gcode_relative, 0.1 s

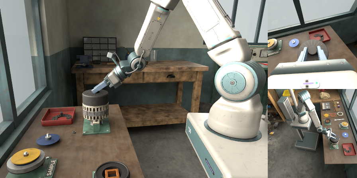R 551 -259 179, 81 -1 -59, -1 -100 0, 34. Base. Camera 367 554 412, 2 -96 -27, -100 -2 2

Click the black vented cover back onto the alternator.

G91 G1 X-0.2 Y-0.3 Z-3.4 A0.0 B0.0 C0.0 S0.0
